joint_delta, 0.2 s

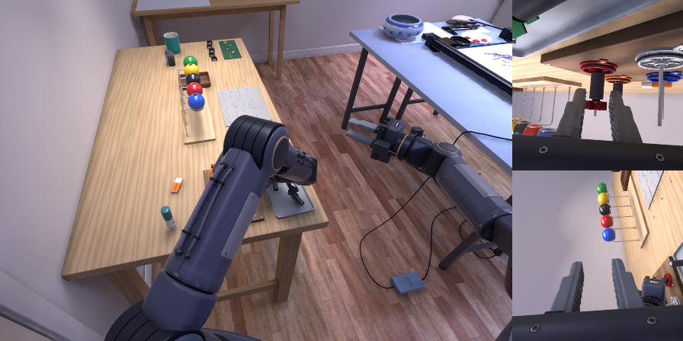R joints 10 78 47 43 26 51 -12, 719 69 237, 24 97 -6, 2 -7 -100, 29. L joints -11 67 -15 74 -74 72 -44, 592 340 56, 8 86 -50, -100 10 0, 24. Torso joints 508. Camera 47 35 723, 62 30 -73, 44 -90 0

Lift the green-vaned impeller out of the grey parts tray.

R473476453521458485507501 L494451516510538522475512
